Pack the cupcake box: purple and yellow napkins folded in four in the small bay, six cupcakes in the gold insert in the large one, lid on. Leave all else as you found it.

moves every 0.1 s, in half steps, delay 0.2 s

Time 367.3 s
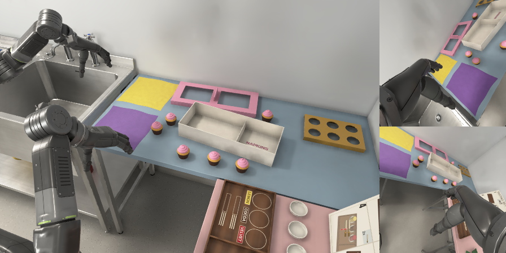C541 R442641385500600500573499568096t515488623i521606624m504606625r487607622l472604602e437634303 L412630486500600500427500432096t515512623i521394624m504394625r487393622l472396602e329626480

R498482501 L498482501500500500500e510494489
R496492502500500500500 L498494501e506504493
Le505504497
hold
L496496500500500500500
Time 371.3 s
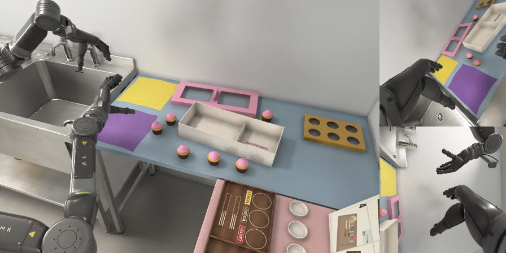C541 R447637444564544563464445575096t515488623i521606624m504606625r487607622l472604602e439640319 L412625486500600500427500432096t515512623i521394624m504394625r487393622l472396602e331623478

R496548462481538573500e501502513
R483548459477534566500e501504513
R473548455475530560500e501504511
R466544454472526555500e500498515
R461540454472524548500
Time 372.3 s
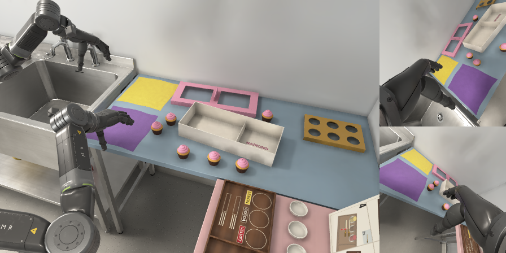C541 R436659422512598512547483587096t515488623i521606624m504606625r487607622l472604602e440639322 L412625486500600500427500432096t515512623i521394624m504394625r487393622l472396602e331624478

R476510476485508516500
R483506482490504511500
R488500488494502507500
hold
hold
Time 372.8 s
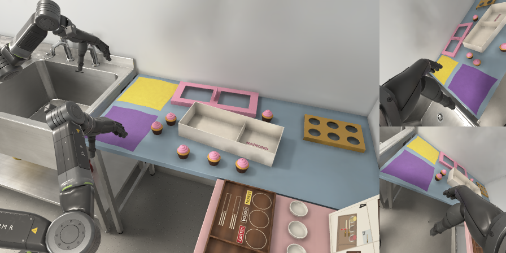C541 R431662416500600501553499585096t515488623i521606624m504606625r487607622l472604602e440639323 L412625486500600500427500432096t515512623i521394624m504394625r487393622l472396602e331624478

hold
hold
hold
R496496500
R494496501
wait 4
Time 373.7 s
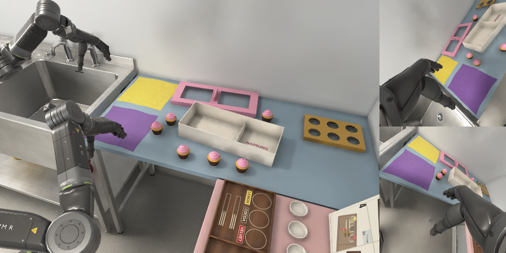C541 R430662416500600500553500585096t515488623i521606624m504606625r487607622l472604602e440639324 L412625486500600500427500432096t515512623i521394624m504394625r487393622l472396602e331624478

Li501500500r500505501
Lm501500500r500528499l501515506
Li502500500m502500500r501560478l505546502
Lr502559452l507564478
Lr503536447l506548454
Lr502509466l503521458
Li501500500l500500479
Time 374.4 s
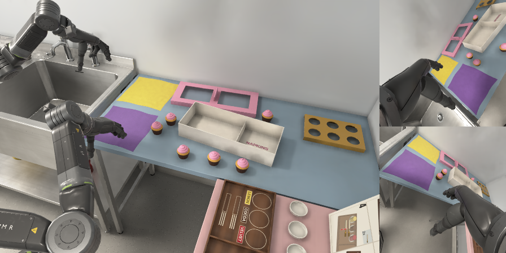C541 R430662416500600500553500585096t515488623i521606624m504606625r487607622l472604602e440639324 L412625486500600500427500432096t515512623i523394624m506394625r490460579l478460584e331624478

Lr500499497l501500495
Lr500500498l501500498
Ri501500500r500495501 Lr500500499l501500498
Rm501500500r500472499l501485506
Ri502500500m502500500r501440477l505454502 Ll500500499
Rr502441452l507436478 Ll500500499
Rr504465447l506452454
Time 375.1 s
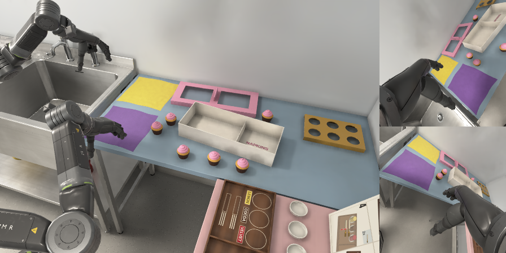C541 R430662416500600500553500585096t515488623i522606624m504606625r487589622l472596606e440639324 L412625486500600500427500432096t515512623i524395624m506394625r490460566l479461561e331624478

Rr502491466l504479458
Rl501499479
Rr500500498l500502494
Rr500500499l500501497 B502499502
B508494510
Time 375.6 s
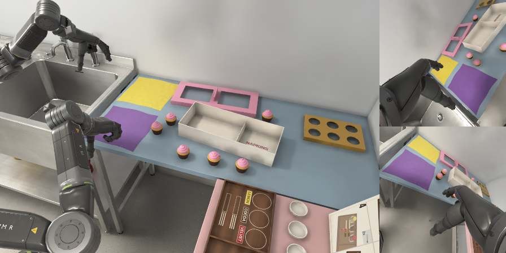C541 R430662416500600500553500585096t515488623i523606624m506606625r490540567l478538563e440639324 L412625486500600500427500432096t515512623i524395624m506394625r490460566l479461560e331624478

B518487524
Rl501500499 B529480539
B539474552
B547469561
B553465568
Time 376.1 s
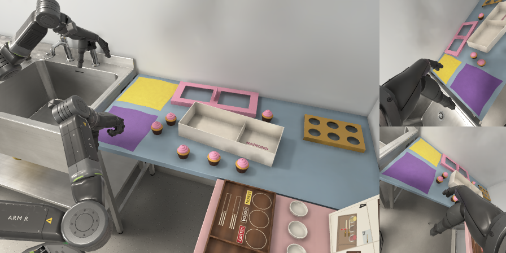C541 R435661426500600501546499589096t515488623i523606624m506606625r490540566l479539560e456639338 L411624494500600500433501426096t515512623i524395624m506394625r490460566l479461560e333624480

B556464571
B557464572
B553466568
B548469562
B541473554
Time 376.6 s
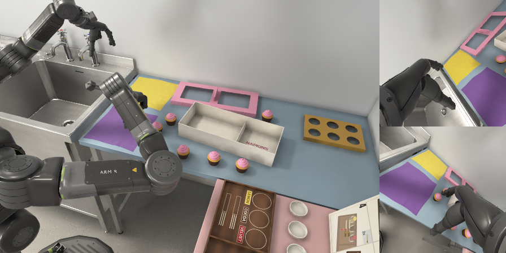C541 R451662462499600500523500597096t515488623i523606624m506606625r490540566l479539560e492639382 L411625522500600500453500412096t515512623i524395624m506394625r490460566l479461560e337624489

B532478543
B521485529
B510493513
hold
hold
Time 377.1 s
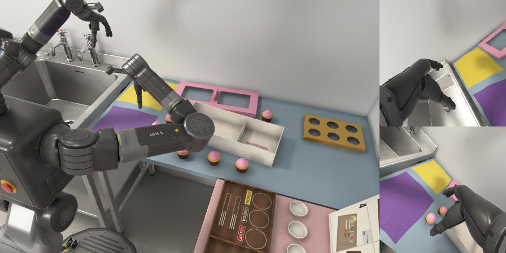C541 R455662485499600500507500600096t515488623i523606624m506606625r490540566l479539560e506639408 L406625539500600500467500406096t515512623i524395624m506394625r490460566l479461560e337624493

hold
hold
hold
hold
hold
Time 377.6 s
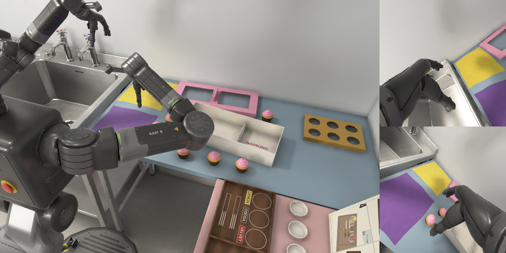C541 R454662485500600500507500600096t515488623i523606624m506606625r490540566l479539560e506639408 L405625538500600500467500406096t515512623i524395624m506394625r490460566l479461560e338624493

hold
hold
hold
R492524502t500502500i501495501m500498500 L498526486500502500500t500498500i500504501m500502500
R484550503t500507501i501490501m500493500 L497554470500506500500t500493501i500510501m500507500
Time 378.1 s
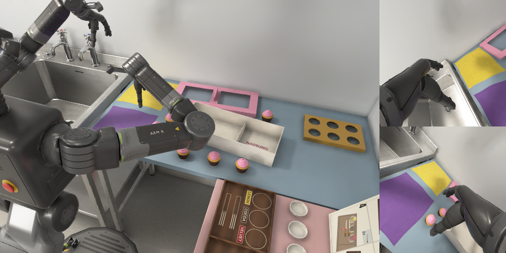C541 R454662485500600500507500600096t515488623i523606624m506606625r490540566l479539560e506639408 L405625538500600500467500406096t515512623i524395624m506394625r490460566l479461560e338624493

R478574504t500512501i500486501m500488500 L494580459500508500500t500489501i500515501m500512500
R474578505t500514501i500488500m500488500 L492584455500510500500t500485501i500512500m500512500
R474580505t500511500i500489500m500488500 L494586454500510500500t500488500i500511500m500512500
R474580505t500509500i500489500m500488500 L496586453500510500500t500489500i500511500m500512500
R476580505t500509500i500495500m500488500 L494586454500508500500t500494500i500505500m500512500
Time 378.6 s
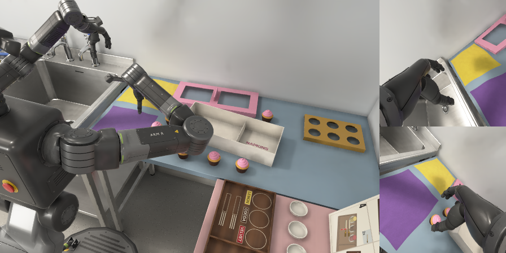C541 R450676486500600500507500600076t515501624i524590625m506594625r490540566l479539560e504647408 L405640531500600500462500407075t515499625i524410625m506406625r490460566l479461560e331638493

R478578504t500505500i500495500m500495500 L494588454498508501500t500494500i500505500m500505500
R480568505t500505500i500497500m501495500e487528506 L494586454497510499500t500495500i500503500m500505500e467556486
R484552503t500504500 L497584455497510499500
R492528502t500504500m500497500l500500499 L494586454500510500500l500500499
R495510498t501512499i500494499m500494499r500501498l500500498 L496586453500510500500t500490499i499505499m500506499r500500498l500499498
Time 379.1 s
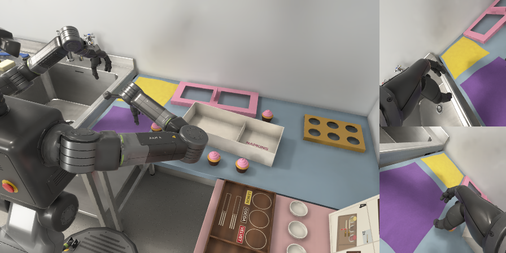C541 R445694488500600500507500600055t515511624i524580626m506581625r490540566l479539560e501655409 L404661520500600500455500411053t515488624i524420626m506419625r490460566l479461560e324653490

Rt500502500i500499500m500499500r500501500l500500499 L496588453500510500500t500499500i500501500m500501500r500500499l500500499
Rt500499500i500501500m500501500l500500501 L496586453500508500500i500499500m501499500r500500501
Rr500500501l500500501 L494588454500508500500r500500501
L495584456500508500500
L498574461500508500500
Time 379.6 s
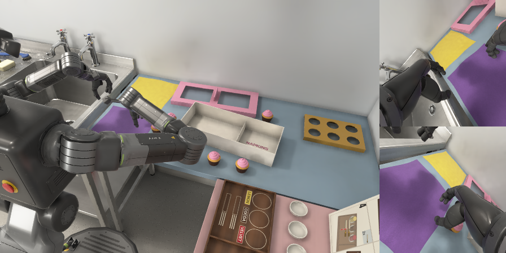C541 R445697488500600500507500600047t515516624i524578625m506579625r490541566l479539559e501656409 L404683510500600500448500414048t515485624i524422625m506421625r490460566l478461559e317666484

L497558469500506500500
L498532481500504500500
hold
hold
hold
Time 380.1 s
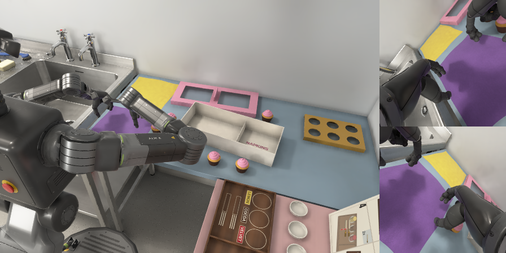C541 R445697488500600500507500600050t515515624i524579625m506579625r490541566l478539560e501656409 L403697502500600500444500417050t515486624i524421625m507421625r490460566l478461559e314673480

hold
hold
L497496497
hold
L497496497
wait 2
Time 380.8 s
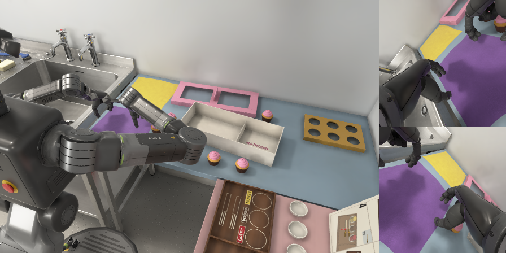C541 R445697488500600500507500600050t515515624i524579625m506579625r490541566l478539560e501656409 L403696502500600500444500417050t515486624i524421625m507421625r490460566l478461559e314673480

hold
R498520496499502498500 L500520500500502500500e494500496
R500540496499506498500 L503540503500506500500
R500552496 L503552503498506501500
R500546496498504501500 L503544501
R498534496 L500534500500502500500
R498526496500502500500 L499526498
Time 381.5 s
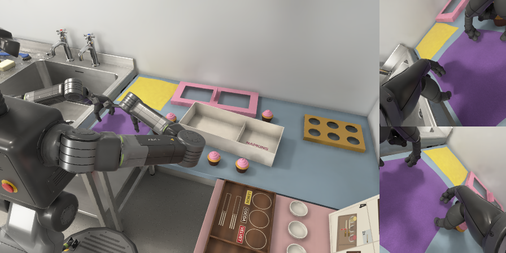C541 R445705487500600499510501599050t515515624i524579625m506579625r490541566l478539560e500660408 L404705503499600499442499419050t515486624i524421625m507421625r490460566l478461559e312675478

R499520498 L497522499
R498524496 L497522499
L497522499m499500500
L497522499498500501500
hold
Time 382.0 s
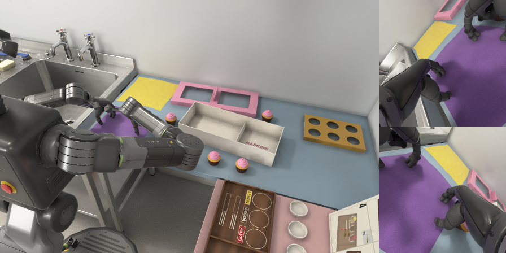C541 R445708487500600501511499599049t514515624i523579625m506579625r490541566l478539560e499661407 L404708503500600501441501419050t515486624i523421625m507421625r490460566l478461559e312676477

R501524497t501499501 Lm500500501
Rm500501501
Lt501500501
hold
R501522497t502499501i501501501 L498520501
R501516497496500500500 L498516501497500503500
R501512497 L498514501
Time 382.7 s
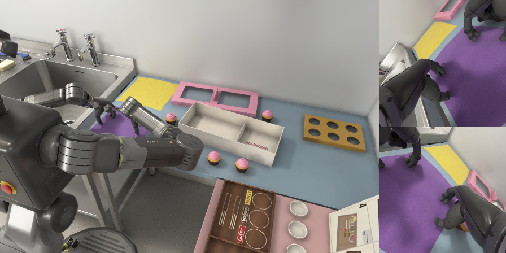C541 R445708487500600500511500599049t514515624i523579625m506579625r490541566l478539560e499661408 L404708503500600500441500419050t514486624i524421625m506421625r490460566l478461559e312676477

Rm500501501 Li501499500
Rt501499500 Lt502499500m500499501
R499514498496500500500i501502500m500502501
Lm500498501
hold
L497514499i500499501
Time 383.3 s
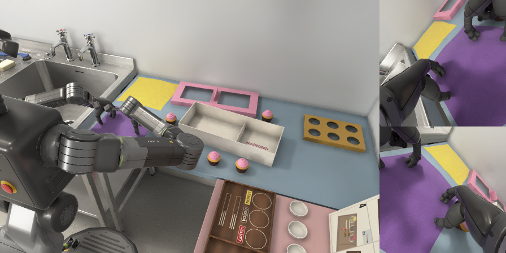C541 R445707487500600499511501599050t515514625i524579626m506579625r490541566l478539560e499661408 L404708503500600500441500419050t515486625i524421625m506421625r490460566l478461559e312676477

Rt501499499
R499514498498500501500t500499499
L497516499t501499500i500498500
R501514497498500501500t499500500i501503500m500503501
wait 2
Ri500502500
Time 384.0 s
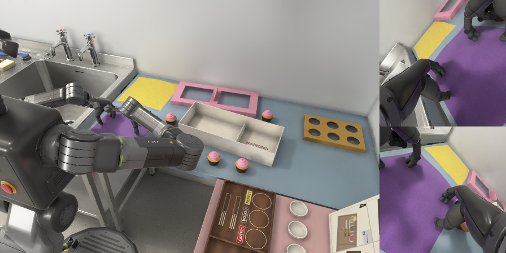C541 R445708487500600501511499599050t516514624i524579625m506579625r490541566l478539560e499661407 L404708503500600500441500419050t515486625i524421626m506421625r490460566l478461559e312676477

Li501499500
Ri500501500
Ri500501500
Rt499505501i500495500m500496501 Lt500495500i500505500m500505500
Rt499505500m500495500
Ri500495500 L497514499i500505500
Rt500505500i500495500m500495500 Lt500495500i500505500m500505500
Rt500505500i500495500m500495500 Lt500495500i500505500m500505500
R501514497i500495500 L497516499498500501500i500505500m500505500
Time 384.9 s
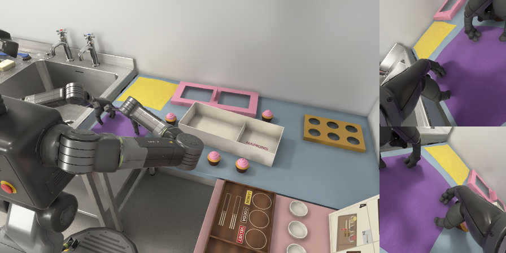C541 R445708487500600500511500599044t515517624i524576625m506575625r490541566l478539560e499661407 L404708503500600500441500419044t515483625i524424625m507425625r490460566l478461559e312676477

Rt500505500i500495500m500495500 Lt500495500i500505500m500505500
Rt500505500i500495500m500495500 Lt501494500i500505500m500505500
Rt501505500i499495500 L496514502i500505500m500505500
Rt501506500i499495500m500495500 Lt501493500i500505500m500505500
R502516499t501506500i499495500m500495500 Li500505500m500505500
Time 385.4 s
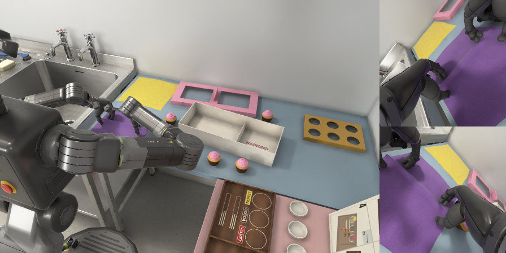C541 R445707487500600500511500599035t514518625i524570625m506568625r490541566l478539560e499661408 L404708503500600500441500419035t514481625i524431625m507432625r490460566l478461559e312676477

Rt501506500i500495500m500495500 Lt501493500i499506500m500505500
Rt501507500i500494500m500495500 Lt501492500i499506500m500505500
R504514498i500494500m500495500 L496516502i499506500m500505500
Rt501508500i499494500m500495500 Lt501492499i499507499m500505500
Rt501508500i499493500m500495500 Lt500492499i500507499m500505500
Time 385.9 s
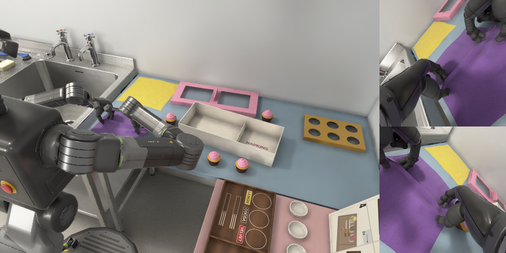C541 R444707487499600500511500599025t514523625i524564626m506561625r490541566l478539560e499661408 L404707503500600500441500419022t515475625i524436626m507440625r490460566l478461559e312676477

Rt500507500i499493500m500495500 Lt500492499i500507499m500505500
Rt500507499i500492499m500494499 Li499501500m500506500
Rt500507500i500491499m500494500 Lt500495500m500506500
Rt500506500i500492499m500494500 Lt500495500m500506500
Rt500505500i499493499m500495500 Lt500494500m499506500
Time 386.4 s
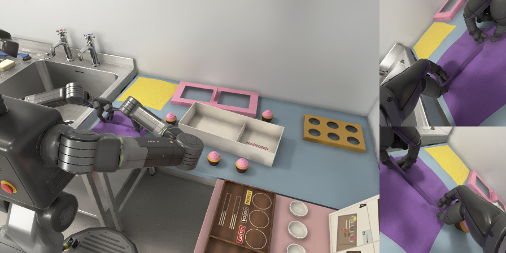C541 R444707488499600501511500599008t515532625i524556626m507554625r490541566l478539560e499661408 L404708503501600500441500419008t515467624i524442626m507447626r490460566l478461559e312676477

R503516497t500507499i499494498m500495499 Lt500493500m499501500
Rm499497499 Lt500495498i500503499m499503498
Rt501511497i498494498m499495498r500500498l501500498 Lt501490497i500506499m499506498r500500498l501499498
Rt501514495i497492497m499494496r500500497 Lt501488496i499508498m499508497r500500497
Rm499493497l501500497 L495514503l501499497
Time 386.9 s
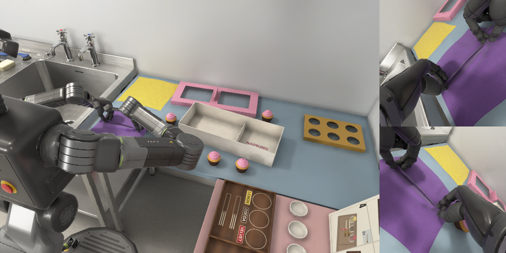C541 R444707488500600500511500599001t515535625i525551626m507551626r490541566l478539560e499661408 L404707503500600500441500420002t515463625i523442625m506449626r490460566l478461559e312676477

Rt501513496r500500497 L494514501r500500497
R503514497r500500497l501500497 Lr500500497l500500498
Ll500500498
Rr500500497l500500498 Lr500500497l500500498
Rl500500498 Ll500499498
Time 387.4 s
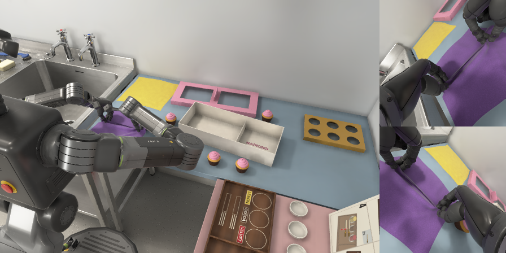C541 R444707488500600500511500599000t515536625i525551626m506550626r490540561l479539555e499661408 L404707503500600500441500420000t516462625i523445625m506451626r490460561l479460555e312676477

R505510496r500501497l500500498 L494510501r500499497l500499498
R505492496r500501497l500501498 L494490501l500499498
R505468496 L494468501r500499498l500499498
R504452498502500499500r500501498l500501499 L496450502502500499500m500507497r500499498
R501450497l500501499 L497448499
R500466496r499501499 L495466498r499499499
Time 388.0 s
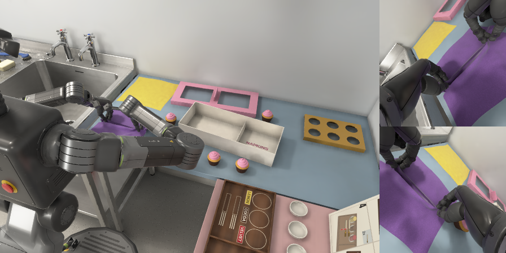C541 R445704487500600499511501599000t515536625i525550626m506550626r490541557l479540552e499659408 L404704503500600499441499419000t517461624i523445625m506451626r490459557l478459552e313674478

Rr499501499l500501499 Lr499498499
hold
Rr500501499
R502498499
R504484505r500501500 L501484506
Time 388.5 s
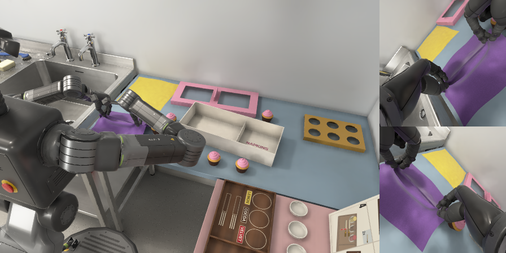C541 R444699487500600500511500599000t515536625i525550626m506550626r490543556l478542551e500658408 L404699503500600500441500420000t517461625i523445625m507451626r490457556l478458551e313673479

R508460516 L504460518
R514436531 L511436533
R518428544 L514428544
R522426554 L519426555
R526428561 L520428563
R529436568e488462541 L523436569
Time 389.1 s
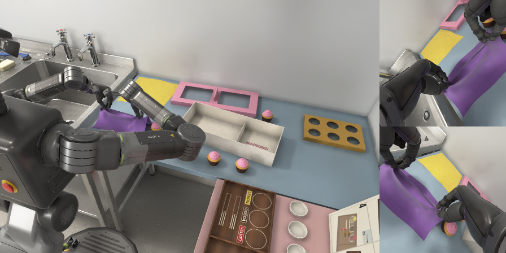C541 R447688494500600500511500599000t515536625i525550626m506550626r490543556l478542551e499653414 L407688509500600500441500419000t517461625i523445625m507451626r490457556l478458551e319666484

R530450574e483466543 L525450574
R531468576 L527468578
R531484576 L528484580
R523502560 L520504561
R513522529 L507522530
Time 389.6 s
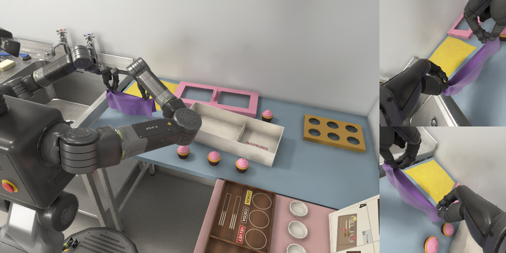C541 R454677511500600500511500599000t515536625i525550626m506550626r490543556l478542551e495646424 L413677526500600499441499420000t517461625i523445625m507451626r490457556l478458551e329657489

R498536490 L494536492
R488544459 L482544462e469530490
R479546441 L474546444
R476548434 L470548435
R475546432 L472546434
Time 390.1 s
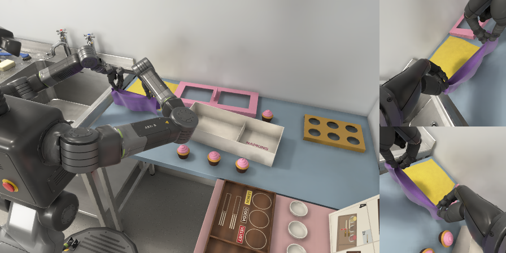C541 R454684513500600500511500599000t515536625i525550626m506550626r490543556l478542551e495651422 L414684528500600500441500420000t517461625i523445625m507451626r490457556l478458551e326662487

R475546432e517520461 L472548434
R475546432e516518462 L472546434
R475546432 L471548432
R475546432 L472544434
R475546432 L472546434
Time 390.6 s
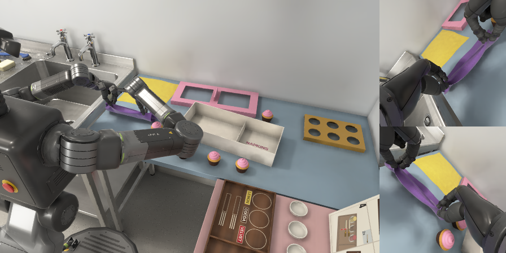C541 R448695497500600501511499599000t515536625i525550626m506550626r490543556l478542551e499656413 L408695513500600500441500420000t517461625i523445625m507451626r490457556l478458551e317671482

R477542436 L472542440
R480534447 L477536449
R488522464 L483524464
R493512481
hold
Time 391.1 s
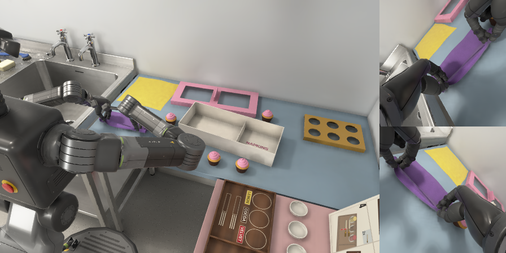C541 R443705483500600501511499599000t515536625i525550626m506550626r490543556l478542551e500662405 L402705499500600500441500419000t517461625i523445625m507451626r490457556l478458551e310677476

hold
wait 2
Rt501507497i499498499m500501498r500499502l500499501 Lt499495498i500500499m499501498r500501502l500501501
Rt500497499i500509501m500511500r500499504l501498505 Lt498505499i501493500m500490499r500501504l501503503
Rt500490500i499511499m500516500r500496507l501498508 Lt498512500i501489500m500484500r501503507l501502507
Rt500487500i499516499m500517500r500498508 Lt498514501i500489501m500482500r500502508
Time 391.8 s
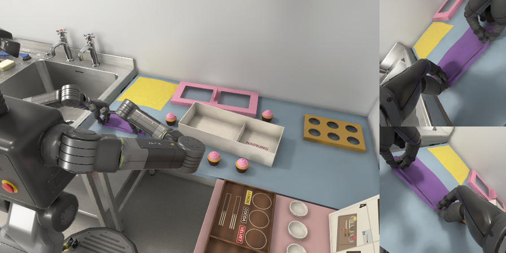C541 R442706482500600500511500599000t515538624i525551626m506550625r490543557l478541551e500662405 L402707498500600500441500419000t517461624i523444625m506450626r490458557l478459552e310678476

Rm500510500r500499505 Lt499510501m500489500
Rt500496500i500507500m500504500r500501503l500500502 Lt500504500r500500502l500500502
Lr500500501
Rr500500501 Lr500500501l500500501
hold
